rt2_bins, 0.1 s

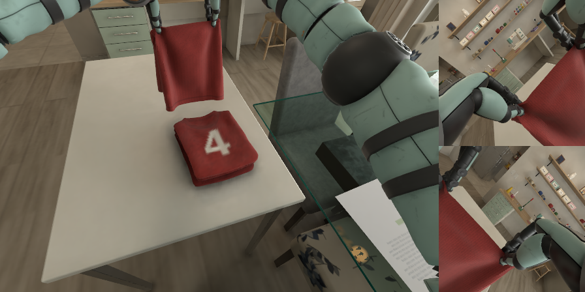R 787 -77 309, 25 7 -96, 91 32 26, 1, tips 11 27 105, 18 40 105, 3 42 106. L 749 61 308, 27 -7 -96, -96 -8 -27, 0, tips 14 -31 105, 18 -43 106, 4 -41 105. Base. Head -8 38. Camera 192 -12 504, 63 -11 -77, -14 -99 3

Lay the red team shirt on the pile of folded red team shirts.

0 130 129 121 127 126 128 255 128 128 128 128 128 128 128 128 128 130 128 120 128 128 128 255 128 128 128 128 128 128 128 128 128 128 128 128 128 128
